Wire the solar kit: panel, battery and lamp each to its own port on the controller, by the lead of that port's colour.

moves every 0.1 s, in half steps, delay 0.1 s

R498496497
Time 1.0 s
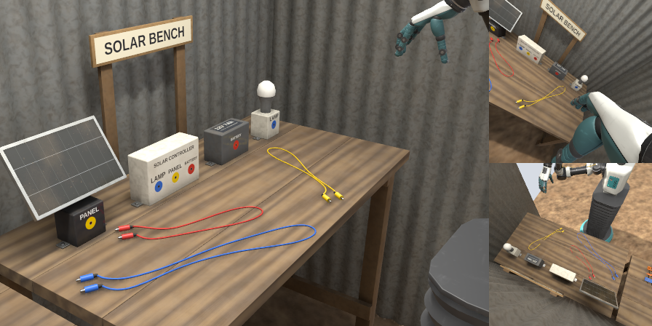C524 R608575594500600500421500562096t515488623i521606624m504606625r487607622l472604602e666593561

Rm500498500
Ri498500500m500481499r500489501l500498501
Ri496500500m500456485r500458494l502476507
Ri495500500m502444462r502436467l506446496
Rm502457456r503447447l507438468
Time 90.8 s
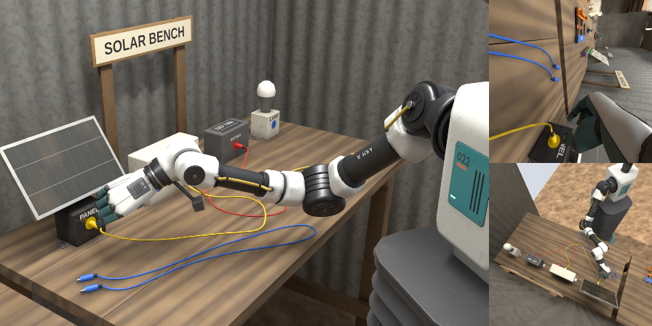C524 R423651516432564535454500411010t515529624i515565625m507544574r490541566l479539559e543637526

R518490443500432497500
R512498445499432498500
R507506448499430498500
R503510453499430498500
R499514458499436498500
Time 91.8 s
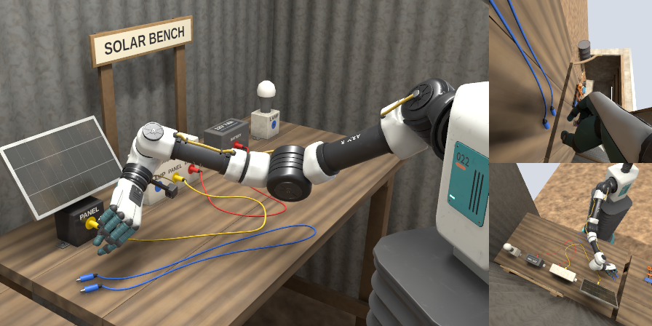C524 R426653493432565466545500410010t515529624i515565625m507544574r490541566l479539559e524623520

hold
hold
hold
R498506494
R491518491
R486532488500502500500
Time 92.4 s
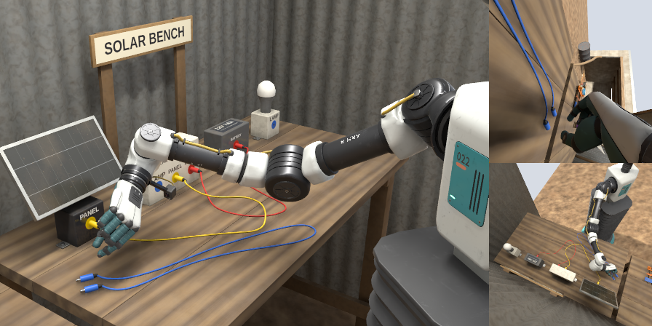C524 R426654493433565465546500411010t515529624i515565625m507544574r490541566l479539559e523623519

R485538489
R485544489
R487544489
R491536491
R495526494
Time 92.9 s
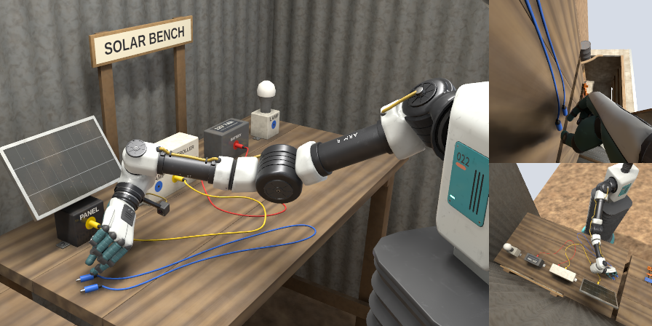C524 R421665490433565465546499411010t515529624i515565625m507544574r490541566l479539559e517619511

R499516496
R502508496
hold
hold
hold
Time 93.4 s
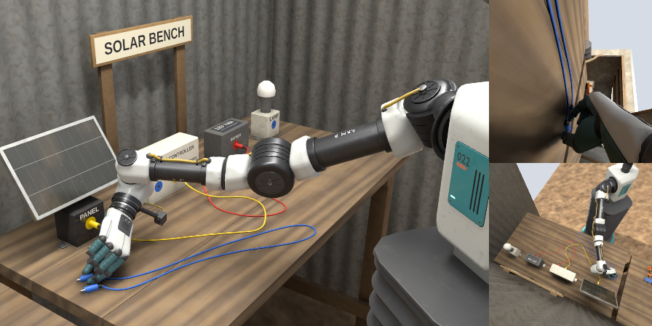C524 R420669490433565465546500411010t514529624i515565625m507544574r490541566l479539559e513614508

Rt501504500i501495500
hold
Rt501505500i501494500
Rt501505500i501493500
Ri501493500
Rt500505500i501492499
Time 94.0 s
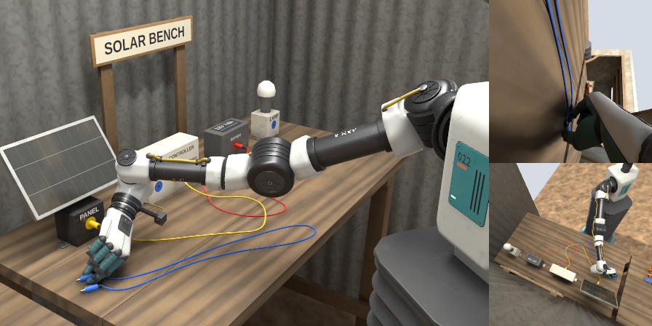C524 R420669489433565465546500411005t515533624i515562626m507544574r490541566l479539559e513614508

R504498499t500505500i501490499
Rt500503499i501491498
Rt501509496i502485495m500500498r500500498l500500498
Rt502516493i503481492m500500497r500500497
Rt503521492i503483492l501500497
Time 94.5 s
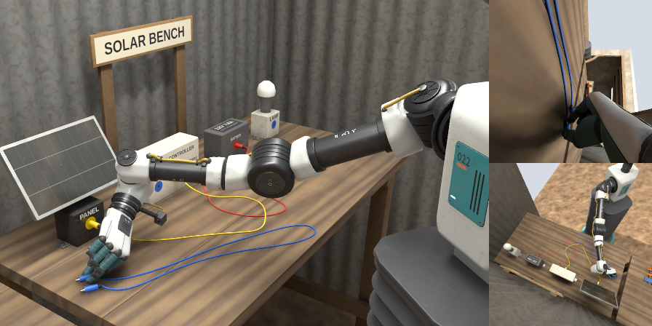C524 R420669489433565465546499411001t514533625i516556627m507544574r490541565l479539559e513615508

Rm500500497r500500497
Rt503519493m500500497r500500497l501501498
Rm500500497l500500498
Rt502517494m500500497r500500497l500500498
R504494499500500500500
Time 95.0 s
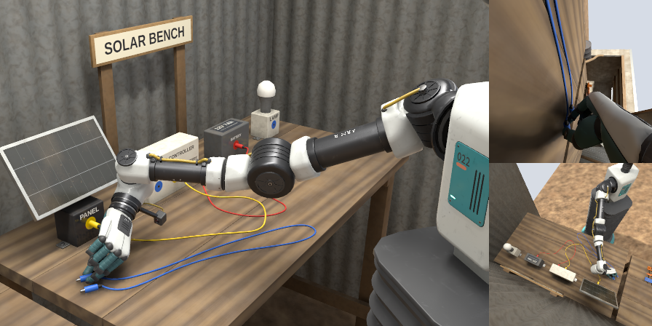C524 R420669489433565465546500411000t515536624i516557626m507544570r490540561l479540556e513615508

R504488499t502517494m500500497r500501497l500501498
R503482500
R500470500t502512496i502487495m500500497l500501498
R497466492499502498500t501507498i501491497m500500497r499501498l500501498
R495470469496508495500t501508498m500501498
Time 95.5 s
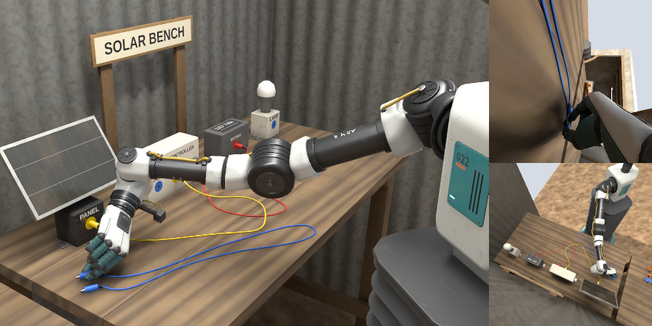C524 R419667490433565465546499411000t515536624i516557626m507544566r490541558l479541553e514615508

R498480442494516492500r499501499
R504496428493526493500r500501500
R510506426493536493500t502510497
R525504450493540497500t502512496i502488496
R541494478498540501500t502511497i502489497m500500499
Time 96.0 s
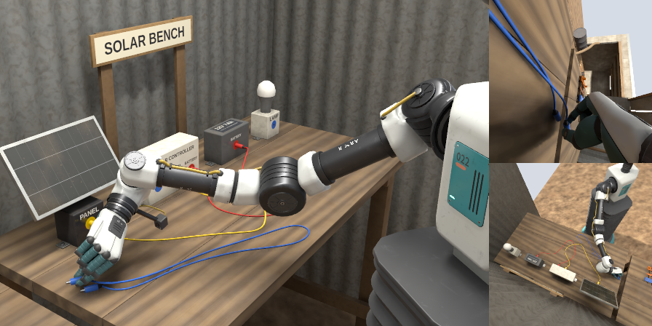C524 R419664478431568473531493405002t515535624i516558626m507545564r490542556l478542551e521627506

R555478514501538504500t501512496
R567464541504538505500t501510497i502490497r500501499
R573450566505538504500t501509498i501491497
R571444582507536503500t501510497i502489496
R558444587508532501500t501512496i502487495
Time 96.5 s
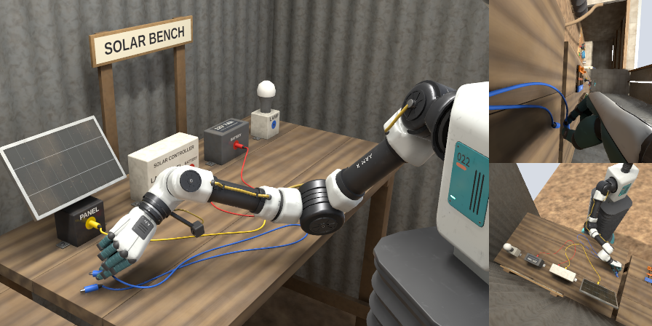C524 R431660483425567497499495400001t516535624i516558626m507545563r490543556l478542551e542641518

R544452584508526501500t501514495i502486495
R529460570506520501500t501516494i502484494
R519470553504514499500t501514495i502486495
R510480530t501508497i502491497
R504488512503504500500
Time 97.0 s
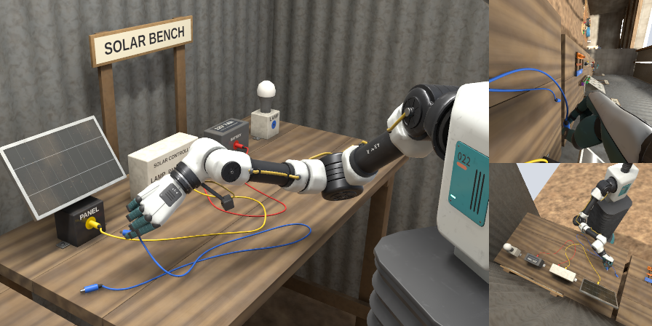C524 R441650501426566515480500402001t516536624i516558626m507545563r490543556l478542551e554633540

R502496503i501491497
R502498499m500500501r500500501
hold
B500500499
B502499491
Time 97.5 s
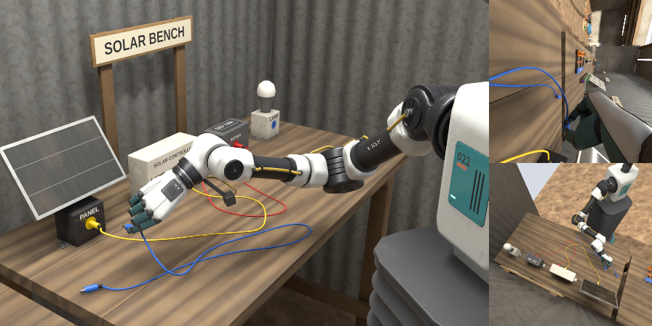C524 R441648504427566518477501403001t516535624i516558626m507545563r490543556l478542551e555631542

B504496476
B507494458
B509492444
B510491435
B510490433
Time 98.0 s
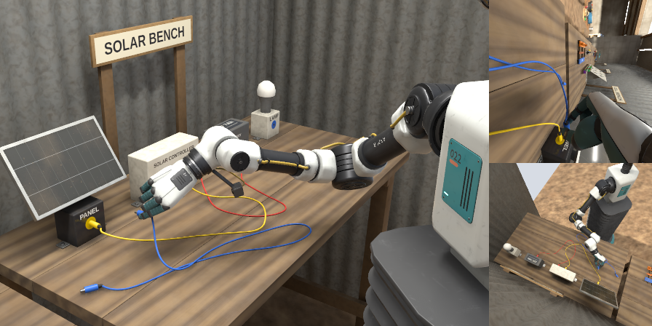C524 R446648523429566526466501406001t516535624i516558626m507545564r490543557l478542551e563631548

B510490434
R502496496500500500500 B509491441
B507493454
B505496469
R502494496 B502498486
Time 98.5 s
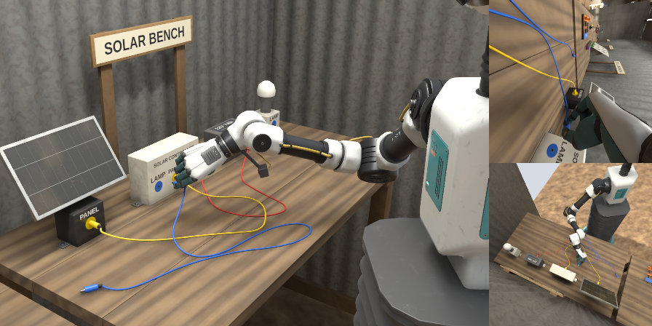C524 R461649559436566540447501415001t516535624i516558626m507545564r490543557l478542551e581631557

hold
hold
hold
hold
R491510504500498500500t500511497i502490497
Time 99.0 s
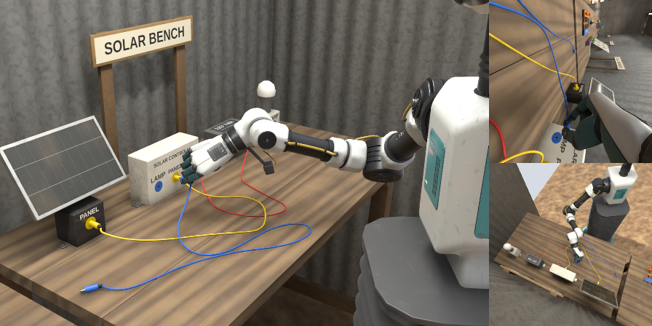C524 R464648563437566542445501417001t516535624i516558626m507545564r490543557l478542551e583631558

R478522511500496500500i502489497
R466534517498496501500t500512497m500500499r500500499
R458538523498496501500i502488496
R454534526501496502500
R457526526501496502500
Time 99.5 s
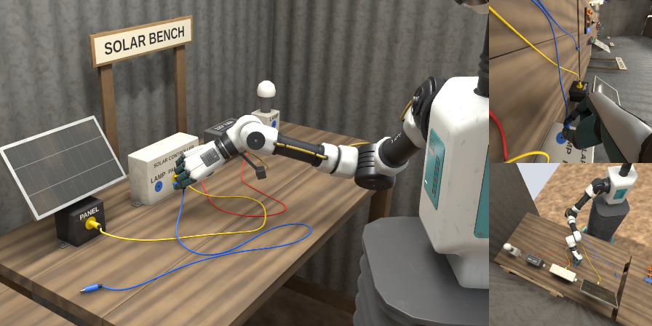C524 R458655566436566540447500415001t515536624i516558626m507545563r490543556l478542551e576635554

R465514520t502514495i502486495
R476506515t501511496i501488496
R487498507
hold
hold
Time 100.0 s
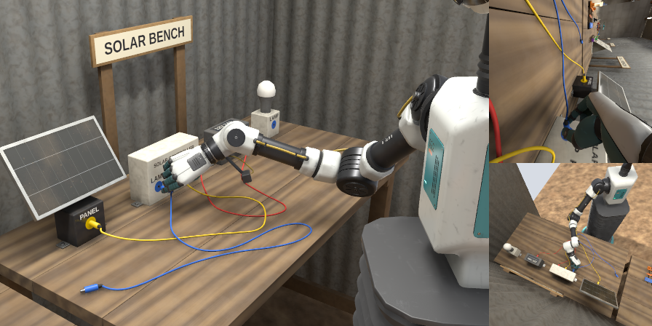C524 R450659571435565539448500414001t515535624i516558626m507545563r490543556l478542551e567635549

hold
hold
R502496499t501513496i502487496
R500496500t502515495i503485495
R497496502
R495494504i503484494
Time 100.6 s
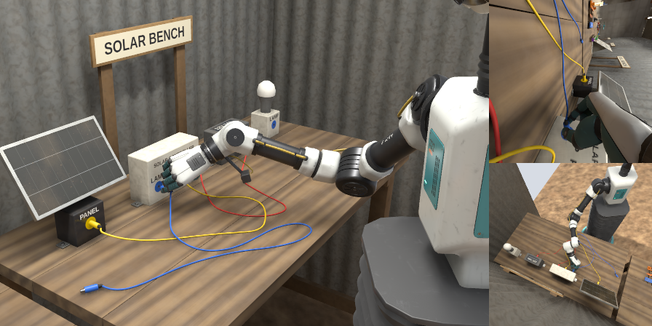C524 R449659571435565539448500414001t516536624i516558626m507545563r490543556l478542551e567635549

R494496505500498500500
R494496505500496500500
R492496506500494500500t501517494i502483493
R491494509500494500500t501520493i502481492
R490496510500494500500t501523491i503478490
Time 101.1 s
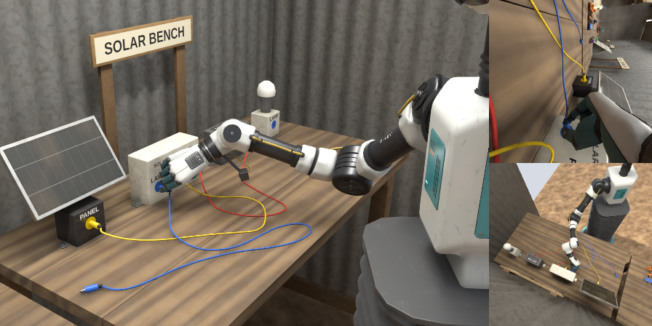C524 R448659572434566537451500413001t517535624i517557626m507545563r490543556l478542551e564634549

R490498510501494502500t501525490i505475489
R490496507t501527488i506472487
Rt499529486i506469484
R493498507
Ri506468484
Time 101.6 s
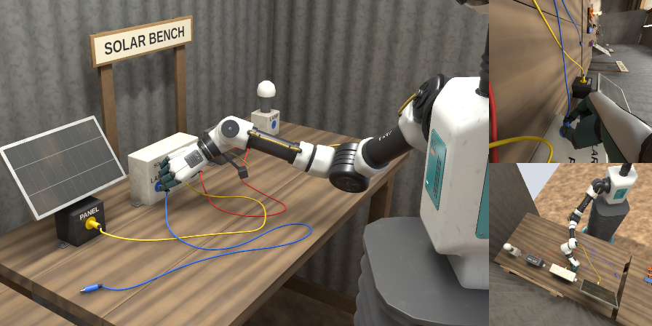C524 R447659573433566535454499411000t520538624i516558626m507545563r490543556l478542551e562633550

Rt498527487
hold
R494498505t498514495i502482494
R495498504t500499500i500499500
R498498501t500498500i500502500
R500500500t499495500i500503499
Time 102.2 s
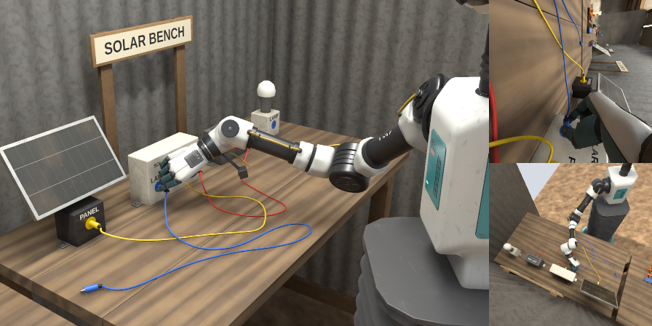C524 R447659573433566535454499411000t520538623i515560627m507545563r490543556l478542551e562633550

R502498496t498492500i500507498m500500502r500499502l500499501
R504496495t496491501m500497504r500500504l501497503
R506496491500504500500t496495501i499504499m500499507r500499504l500498505
R511498487501508502500i499500500r500498506l500499503
R514500482501512502500m499500506r500498505l500500502
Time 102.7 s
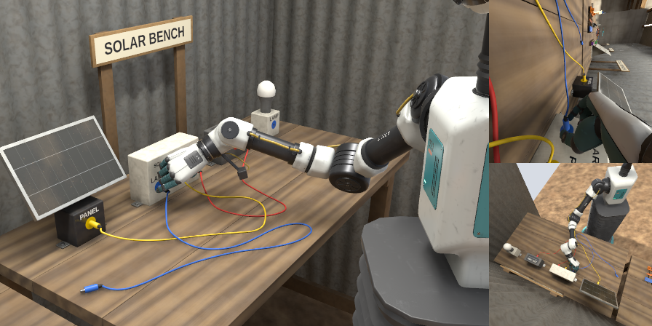C524 R447659573433565536453500412011t517528624i515567625m507543567r490543559l479539554e563633550

R516502478501514502500t499501500i500498500m499500505r500499504l500501503
R513500481501512502500
Rr500500502
Ri500499500m500501501l501500501
hold
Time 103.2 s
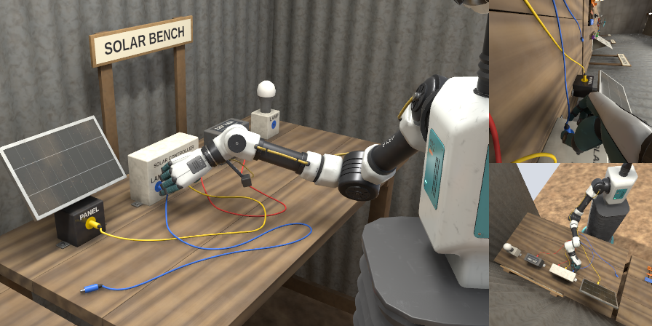C524 R450660570436564542445500416010t515529624i515566625m506543573r490541565l478540558e568637548

Rl501500501
Rt500505500i500496500l500499501
hold
Rt500505500i500496500
Rt500505500i501496500
Rt500499500i501496500
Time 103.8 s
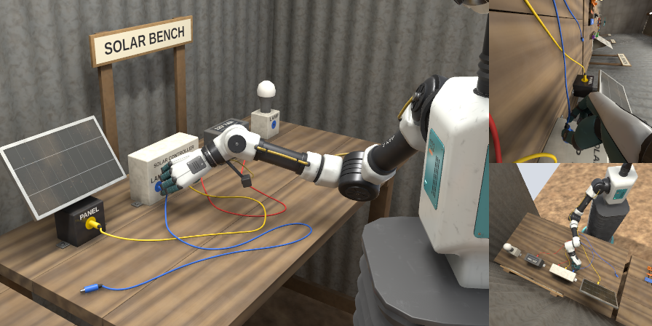C524 R450660570436564542445500416005t515533625i515562625m506544574r490540566l478539559e568637548

Rt500499500i501495500
Ri500495500
Ri500495500
Ri500495500
Rt500503499i501497499
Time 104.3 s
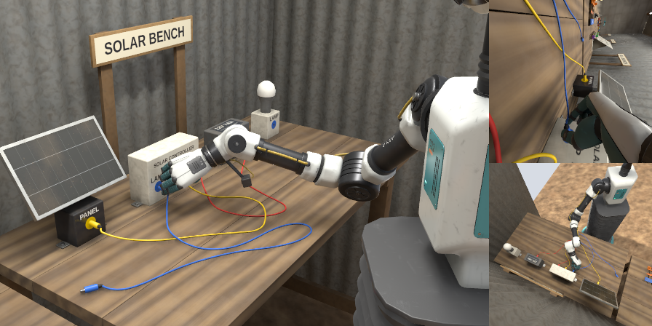C524 R450660570436564542445500416003t515532625i516557626m506544574r490540566l478539559e568637548

Rt501517495i503486494m500500499r500500499l500500499
R502496499t502528490i505475488m500500497r500500497l501500497
Rt503531487i505472486
Rt502527489i504476488m500500497r500500497
Rt501521492i503482492m500500497r500500497l500500498
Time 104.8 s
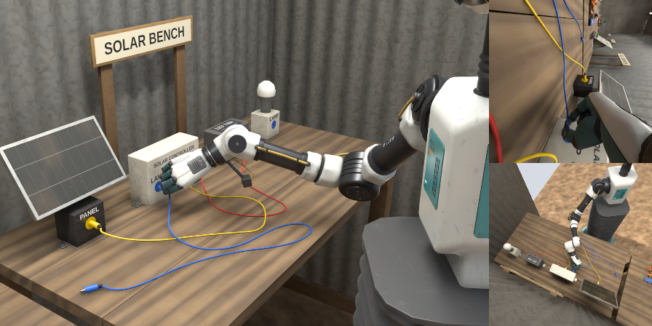C524 R450660570436564542445500416000t516534624i517553625m506544572r490540564l479539557e568637548

Rt500515495i502487495m500500497
Rt500509497i501493497r499501498l500501499
Rt499508498i500494498r499501500
Ri501493498m500500501l500501501
R499496498
